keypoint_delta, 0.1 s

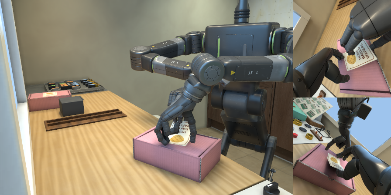R 107 263 721, -27 89 -37, -52 -46 -72, 41, tips 15 18 124, 24 74 125, 6 74 125, -10 40 66, -21 39 60. L 87 288 634, 15 99 -5, 95 -15 -29, 63, tips 15 -8 124, 25 -85 126, 7 -87 125, -10 -40 66, -21 -39 60. Base. Camera 1223, -1 24 97, 100 3 0

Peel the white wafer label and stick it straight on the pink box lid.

R461497510505501495511494483t500498500i500500500m500500500r500500500l500500500 L500508499510496498501501499t500500500i500498500m499496501r500500500l500500500 B500500500
